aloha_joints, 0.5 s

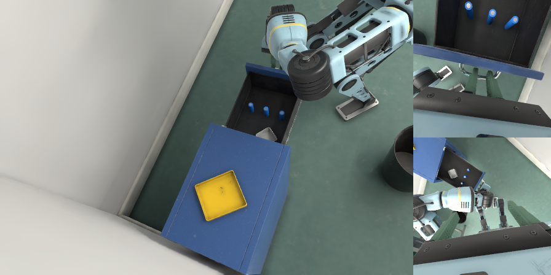R joints 163 3 -69 78 -61 115 -92, 431 29 1009, 0 0 -100, 0 -100 0, 110. L joints 131 14 -110 121 73 -85 -24, 409 52 578, 16 16 -97, 71 -71 0, 20. Torso joints 159. Camera 710 678 1562, 4 -44 -90, -91 36 -22
[2.290, 0.241, -1.925, 2.117, 1.271, -1.477, -0.426, 0.18, 2.848, 0.052, -1.212, 1.365, -1.059, 2.010, -1.610, 1.00, 0.159]

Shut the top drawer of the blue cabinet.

[2.324, 0.404, -1.956, 2.086, 1.256, -1.415, -0.609, 0.07, 2.851, 0.050, -1.212, 1.361, -1.059, 2.011, -1.611, 1.00, 0.158]
